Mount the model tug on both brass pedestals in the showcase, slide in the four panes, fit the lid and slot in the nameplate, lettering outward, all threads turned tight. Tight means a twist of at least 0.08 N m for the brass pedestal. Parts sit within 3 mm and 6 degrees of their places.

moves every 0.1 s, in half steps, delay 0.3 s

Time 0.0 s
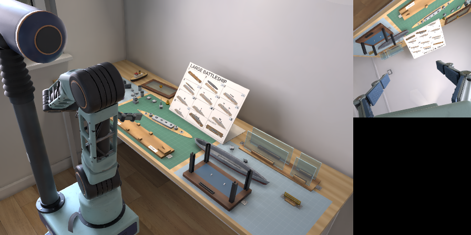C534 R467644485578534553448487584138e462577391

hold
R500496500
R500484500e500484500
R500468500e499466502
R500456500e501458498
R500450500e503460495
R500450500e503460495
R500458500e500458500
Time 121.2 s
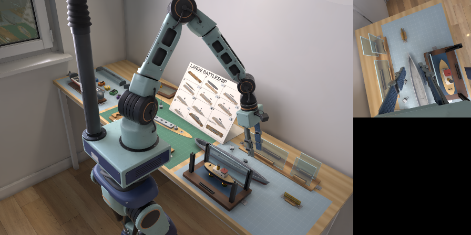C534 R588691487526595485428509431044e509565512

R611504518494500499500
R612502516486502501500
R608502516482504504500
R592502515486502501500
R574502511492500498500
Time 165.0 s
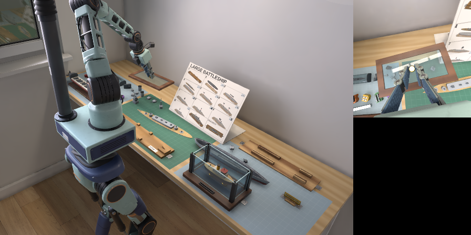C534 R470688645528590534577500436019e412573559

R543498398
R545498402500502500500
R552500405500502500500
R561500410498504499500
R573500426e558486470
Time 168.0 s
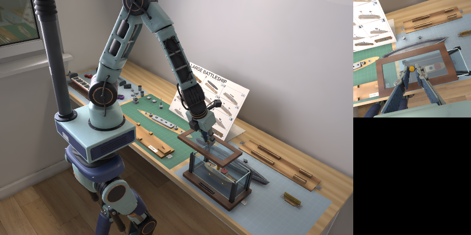C534 R542687492532590531569500428019e474557504

hold
hold
B500496500
B500489500
B499480499
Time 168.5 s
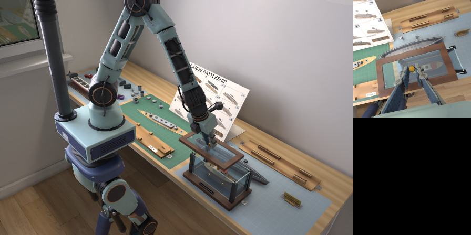C534 R543687490532590530569499428019e475557503

R503500499502500501500 B499475499
B499473499
B499475499
B499481500
B500490500
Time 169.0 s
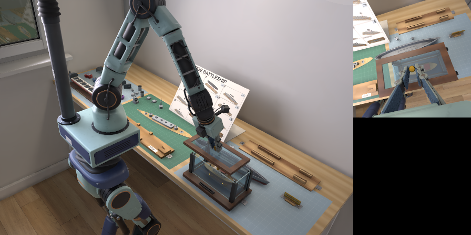C534 R549687483532590530569500427019e480557498

hold
hold
hold
hold
hold
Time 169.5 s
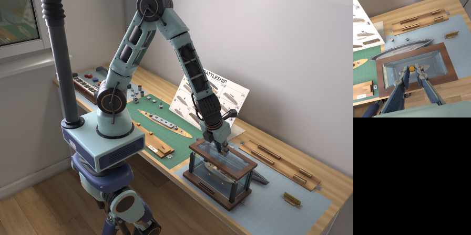C534 R554687478532590530569500427019e486557491

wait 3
R499512497
R499524497501498498500
R499528497
R499524497
R498514499
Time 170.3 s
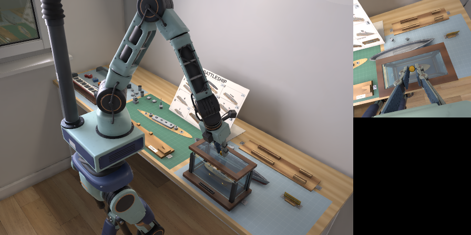C534 R554688478532590530569500427019e487558491

hold
hold
hold
R500504500
R500508500
R500510500
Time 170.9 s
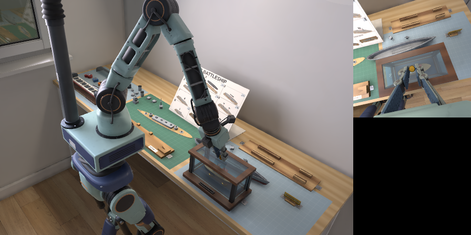C534 R554693478533589531569499428019e491560490

R500510500
R500512500
R500510500
R500500500
hold
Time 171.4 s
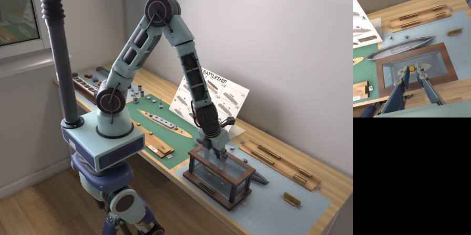C534 R554695478533589531569499428019e493561490

hold
hold
hold
hold
R500500500500500500515
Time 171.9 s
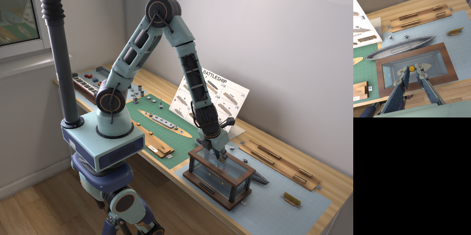C534 R554695478533589531569499428019e493561489

hold
hold
hold
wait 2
R505474498500500500540
R517454494497500501540
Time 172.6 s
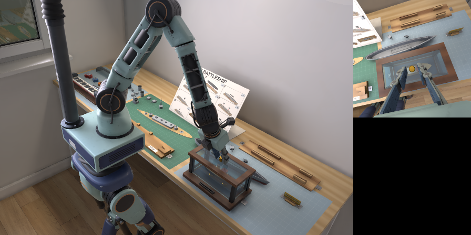C534 R554695478533589531569499428034e493561489

R552466481493502501540
R587490471488502500540
R605502467484502500528
R604502464482504499500
R603500466486504497500
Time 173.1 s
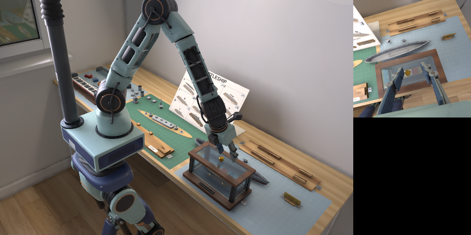C534 R559689476533590528569498427056e491560491

R603502466
R603506463e565560497
R603512463e568568492
R600528468500500500500e568578476
R595542468505500503500e570592461
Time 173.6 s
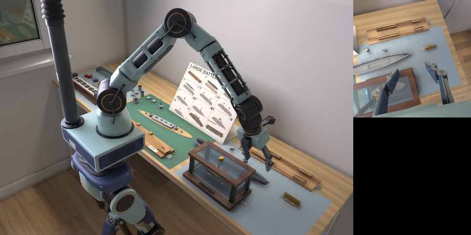C534 R590689465533593517567489427084e507571495

R588556469511500504500
R582564472513498505500
R565562477511498504500
R548552483
R525530491
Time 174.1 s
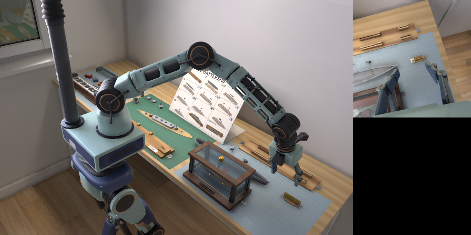C534 R615699456528593522568496427084e526595487

hold
R503500499501502498500
hold
hold
hold
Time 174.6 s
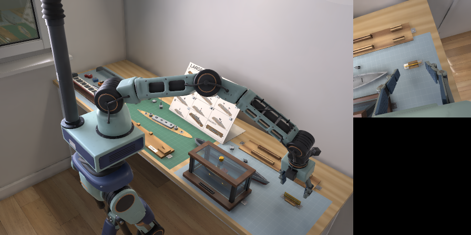C534 R624708453527593525569500428084e533615477

hold
hold
R504520505
R507540508501498498500
R510554510
R510554508
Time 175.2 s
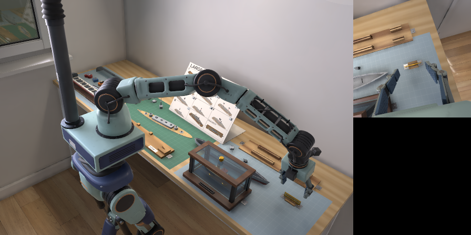C534 R624708453527593526569500427084e533615476

R504548505
R502538501
R502520501
R500506500
hold
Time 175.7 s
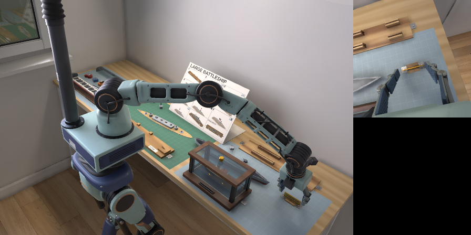C534 R626722455527593526569500428084e535624475

R500500500
R500500500500500500479
R500500500
hold
hold
hold
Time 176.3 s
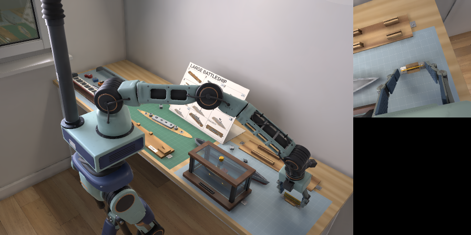C534 R626724455527593526569500428084e535626475

hold
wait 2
R500480500
R500458500
R500436500
R497426501e491454513
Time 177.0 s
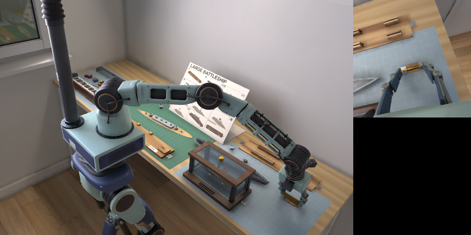C534 R626724455527593526569500428069e535626475

R486414501e485436524
R465412501
R439420498
R415436496
R399454492
